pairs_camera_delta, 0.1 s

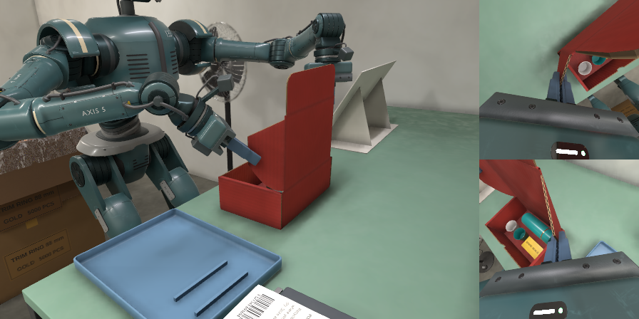R 25 -5 669, 77 52 38, 23 34 -91, 2. L 226 -124 892, 3 98 18, -100 4 -2, 2. Base. Camera 401, -3 -94 -35

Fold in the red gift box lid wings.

R: position x=-2 y=-1 z=+11 rotation rx=+0.9 ry=+8.4 rz=+4.6 grip=-2 | L: position x=-8 y=+1 z=+0 rotation rx=+0.4 ry=-9.5 rz=-3.3 grip=-2 | base forward=+0 left=+0 turn_left=+0.0
